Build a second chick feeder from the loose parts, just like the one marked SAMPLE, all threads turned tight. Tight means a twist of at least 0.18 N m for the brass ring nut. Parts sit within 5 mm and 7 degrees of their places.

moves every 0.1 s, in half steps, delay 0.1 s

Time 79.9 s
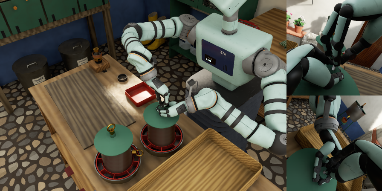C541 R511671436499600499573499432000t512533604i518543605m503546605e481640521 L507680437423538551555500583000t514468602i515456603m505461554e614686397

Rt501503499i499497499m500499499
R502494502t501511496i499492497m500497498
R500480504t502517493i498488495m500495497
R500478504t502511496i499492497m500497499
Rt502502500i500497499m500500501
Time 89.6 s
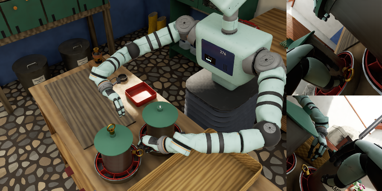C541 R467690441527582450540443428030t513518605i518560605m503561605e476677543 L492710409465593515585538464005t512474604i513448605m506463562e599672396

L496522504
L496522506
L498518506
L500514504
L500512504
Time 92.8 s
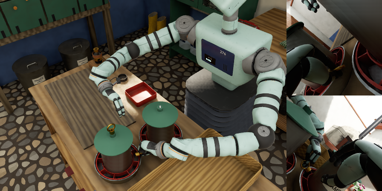C541 R467690441527582450540443428030t513518605i518560605m503561605e476677543 L490719410466593515585538464000t507460601i516464603m506462553e596678398

L502486502
L504480502
L504474504
L504472504t509485493
L504474504
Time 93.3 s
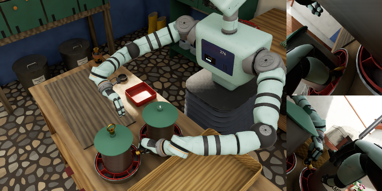C541 R467690441528582450540443428030t513518605i518560605m503561605e476677543 L490715410465593515585538464000t507459601i515464603m506462553e597676397

L506472502
L512464500
L516458498
L518456495
L518458495e510472490
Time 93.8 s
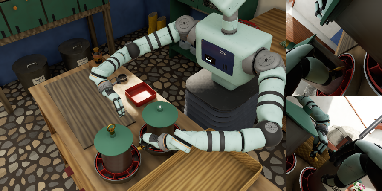C541 R467690441528582450540443428030t513518605i518560605m503561605e476677543 L493706410465593515585538464000t507459601i515464603m506462553e599671395

L514464496e506474492
L510476498e502490498
Lt509485492e498502502
hold
L502496502
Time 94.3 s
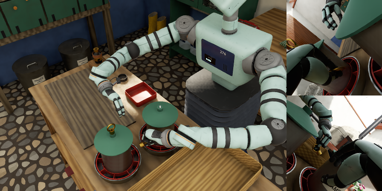C541 R467690441527582450540443428030t513518605i518560605m503561605e476677543 L495700409465593515585538464000t507459601i515464603m506462553e602666393

Lt509485493
R504490504 L504488500
R508480506 L508474500
R512468510 L514456500
R514460514 L520442499
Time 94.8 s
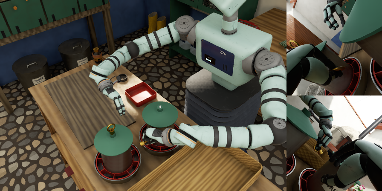C541 R468688442528582450540443428030t513518605i518560605m503561605e476676544 L496697408465593515585538464000t507458600i515464602m506462553e603665393

R516456516 L522436497i502512493
R518454513 L522432499502498498500
R522458509 L520436503510492494500
R526462507 L518444509518484489500i502512493
R532468501 L516456514524478487500
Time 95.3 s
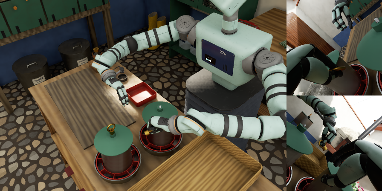C541 R472678444527582450540443428030t513518605i518560605m503561605e474671548 L501681408467593517587537467000t508457600i516465602m506462553e608655391

R534474497e496488500 L514466516526476487500e508462500
R536480495498500498500e498490498 L513474518526478487500
R538486493e500494496 L511478520526478485500t509487493i502511494
R536488493 L511482520526476485500
R530490493 L511486520526476485500
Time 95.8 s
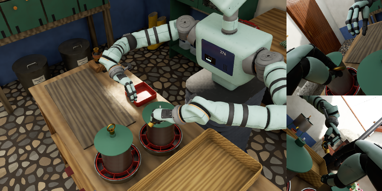C541 R482672443528582450539442428030t513518605i518560605m503561605e473668549 L505673413474591534596528498000t508457600i516465602m506462553e611645391

R520492495 L509486520526476485500
R510494500 L509486518524476485500
R504496502 L509486520524476485500
L509486520526476487500
L509486520526478487500
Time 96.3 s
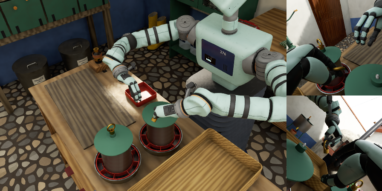C541 R486671442528582450539442428030t513518605i518560605m503561605e473667549 L507669418476584549596512526000t508456599i516465602m506462552e613638392

L511486518524478485500
L511488520526476485500
L509488520526476485500
L509486520524476485500
L511486520524476487500
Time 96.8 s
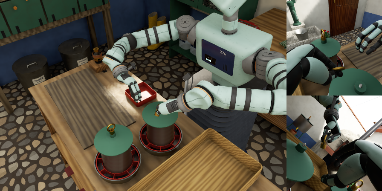C541 R486671442528582450539442428030t513518605i518560605m503561605e473667549 L509666423474573563587490547000t508456599i516465602m506462552e614632393

L511488520526476487500
L511488520526476485500
L511488522526478485500
L511488520526478485500
L509488522524476485500
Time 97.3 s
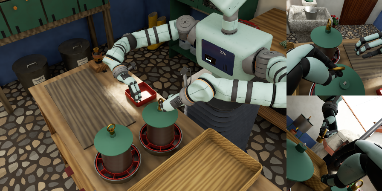C541 R486671442528582449539442428030t513518605i518560605m503561605e473667549 L511664428468562572574468560000t508456599i516465602m506462552e616627395

L509490522524476485500
L505496524522480487500
L499506526516486492500e484488506
L493514524510490496500
L491516520504496498500
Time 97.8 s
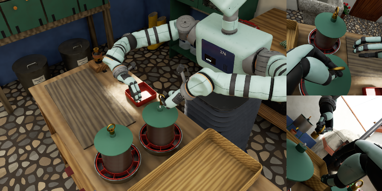C541 R486671442528582450539442428030t513518605i518560605m503561605e473668549 L511663435460550577555446564000t508456599i516465602m506462552e615623396

L492512514
L498504508
hold
hold
hold
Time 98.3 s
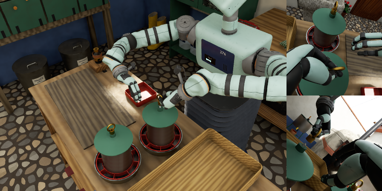C541 R486671442528582449539442428030t513518605i518560605m503561605e473667549 L510666437459549577555445564000t508456599i516465602m506462552e612623397

L500498502
L500504502502500502500
L500508504
L502508504502500500500
L502506502502500500500
L502506502
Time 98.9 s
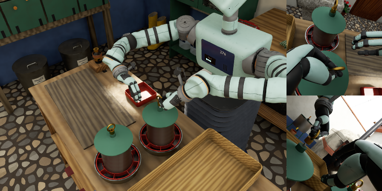C541 R486671442528582450539442428030t513518605i518560605m503561605e473668549 L510668438459548578555445563000t508456599i516465602m506462552e611624396

L502506502
L502504502
L502502502
Lt509488494
hold
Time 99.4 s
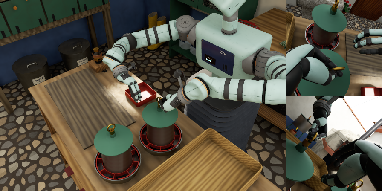C541 R486671442528582449539442428030t513518605i518560605m503561605e473668549 L510670438459547578555445563000t508456599i516465602m506462552e611625396

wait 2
Lt505494497i501506497
Lt500501500i500501500
Li500499500
Lt501501500i500498500
Lt502501500i500498499
Lt502502500i500497500
Lt502503500i499495500
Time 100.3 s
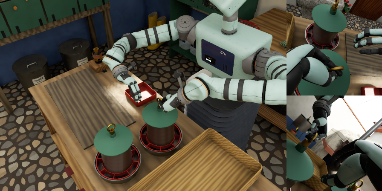C541 R486671442528582449539442428030t513518605i518560605m503561605e473667549 L510670438459547578555445562000t506458599i516464602m506462552e611625396

Lt503505502i499492502m500501502
Lt504509504i498489503m500500505
Lt505511505i498489504m500502505
Lt505511505i498489504m500501506
L502496502t505508503i498491503
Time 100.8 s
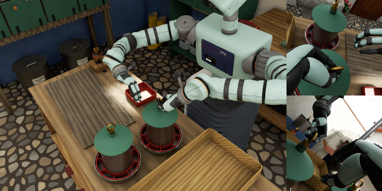C541 R486671442528582450539442428030t513518605i518560605m503561605e473668549 L510670438459547578555445562000t507464601i515458602m506463556e611625396

L500494502t503505501i498489503m500500504
L498494502i498488502m500500502
L498494502t501505500i498485502m500500502
L498494502i498485502m500499501
L500494502t500505501i498483502
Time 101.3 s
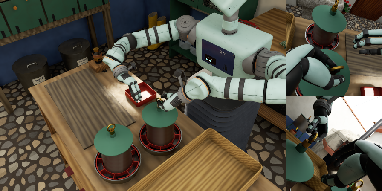C541 R486671442528582450539442428030t513518605i518560605m503561605e473668549 L510669438459547578555445563003t513473604i513451604m506464561e611625396

L500494502t500505500i499485501
R502490502t500495500i500505500m500505500 L500494502t500506500
R502476502t500492500i500508500m500507500 L502494502t500505500i500491500
R502464500m500507500 L508494496t500505500i500492499
R504458500502502500500 L518496485t500507500i500489499
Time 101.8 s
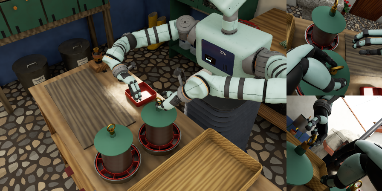C541 R486669442528582450539442428033t513517605i518562605m503563605e473666549 L510668438459547578555445562017t513480604i513437606m506463562e611624396

R512458498510508500500 L527496477498498502500t500506500i500497500
R524462493516516502500 L535496475496496506500i500502500
R530472489522522503500 L533500477492494512500i500505500
R530484489524524501500 L524506485487492520500i500504500
R530492489524526501500 L514510496483492527500i500502500
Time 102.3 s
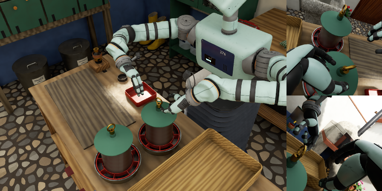C541 R489660440522587457531452418045t513510605i518568605m503568605e472653547 L516668432454548575556450566028t512487604i512431605m506463562e621625395

R528498489526526501500 L508510502481490529500
R528498489526526501500 L506510504481490527500
R530498489524526503500 L506510504483490529500
R530500489524526503500e521442465 L506508502483490529500
R530500489526526501500 L506508502483490529500
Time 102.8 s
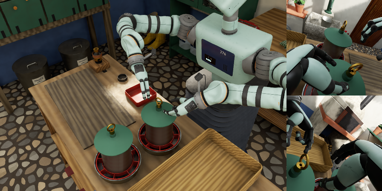C541 R497660437512596475509474404045t513510605i518568605m503568605e475636542 L518671430436545562559477578027t513488604i512433605m506463562e626632393

R530500489526526501500 L504508502485490526500e502578486
R528498489526526501500 L502504504487492522500e500582488
R528500489526524501500 L502502502490494514500
R528500487524524503500
R528500489524526503500
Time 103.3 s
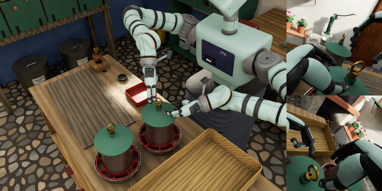C541 R504661434508600497485499401045t513510605i518568605m503568605e483622530 L518673430423538551555499584027t513488604i512433605m506463562e627648390

R528500491524526503500 L500498502500500502500
R524500491522522503500
R520500491518518501500
R514500496512512500500
hold
